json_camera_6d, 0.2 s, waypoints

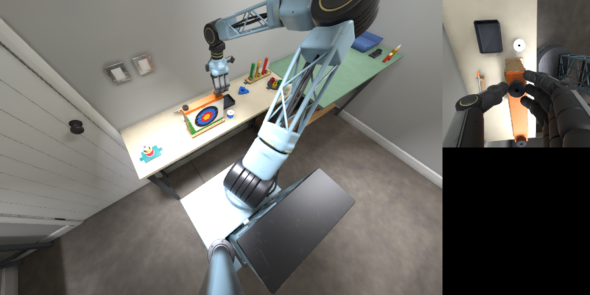R -18 -354 875, 1 52 85, 45 76 -47, 31, tips 0 -27 176, 30 22 178, 0 27 179, -30 21 178. Base. Camera 864, 0 -50 -87
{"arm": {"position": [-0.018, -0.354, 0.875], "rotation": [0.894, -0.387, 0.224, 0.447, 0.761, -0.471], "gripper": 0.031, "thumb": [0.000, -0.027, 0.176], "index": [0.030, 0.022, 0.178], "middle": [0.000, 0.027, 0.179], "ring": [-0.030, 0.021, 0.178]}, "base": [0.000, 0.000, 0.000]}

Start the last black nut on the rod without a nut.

{"arm": {"position": [-0.018, -0.350, 0.882], "rotation": [0.896, -0.385, 0.223, 0.445, 0.763, -0.469], "gripper": 0.016, "thumb": [0.000, -0.024, 0.175], "index": [0.030, 0.023, 0.178], "middle": [0.000, 0.022, 0.178], "ring": [-0.030, 0.022, 0.178]}, "base": [0.000, 0.000, 0.000]}
